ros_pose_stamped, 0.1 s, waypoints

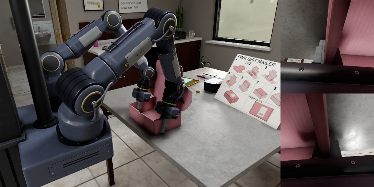R 430 -102 21, -33 0 -94, -1 -100 0, 9. L 437 128 19, -33 0 -94, -2 -100 0, 9. Base. Camera -93 -783 545, 48 79 -37, 84 -53 -4
right_pose: {position: {x: 0.4296, y: -0.1024, z: 0.0206}, orientation: {x: 0.986, y: -0.005, z: -0.166, w: 0.001}}
right_gripper: {position: 0.0092}
left_pose: {position: {x: 0.4368, y: 0.1277, z: 0.0192}, orientation: {x: -0.986, y: 0.008, z: 0.168, w: 0.001}}
left_gripper: {position: 0.0093}
base: {forward: 0.0000, left: 0.0000, turn_left: 0.000}

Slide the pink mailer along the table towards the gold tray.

right_pose: {position: {x: 0.4274, y: -0.1024, z: 0.0079}, orientation: {x: 0.983, y: -0.007, z: -0.183, w: -0.002}}
right_gripper: {position: 0.0074}
left_pose: {position: {x: 0.4350, y: 0.1293, z: 0.0169}, orientation: {x: -0.983, y: 0.006, z: 0.184, w: -0.002}}
left_gripper: {position: 0.0078}
base: {forward: 0.0001, left: -0.0003, turn_left: 0.000}
